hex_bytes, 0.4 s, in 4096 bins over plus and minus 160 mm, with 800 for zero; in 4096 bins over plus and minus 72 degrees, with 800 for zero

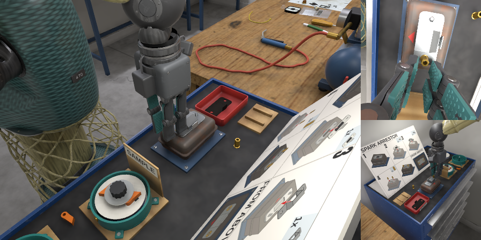R -40 347 376, 1 100 0, 66 -1 -75, 19. Camera 438, -4 67 74, 100 5 0

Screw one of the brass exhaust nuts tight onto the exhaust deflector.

8558BF8018098092D3C87
